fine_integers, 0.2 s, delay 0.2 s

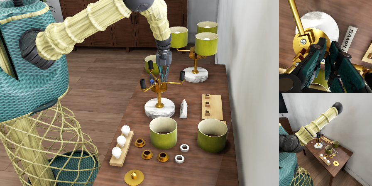R 663 -269 222, 0 0 -100, 78 -62 0, 10. Base. Camera 0 -1370 937, 35 77 -53, 89 -46 -7
66252,-26937,22191,28299,13630,-59,971,0,0,0

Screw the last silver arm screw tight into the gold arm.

66591,-27261,22058,29478,10884,-65,34,12,1,-1
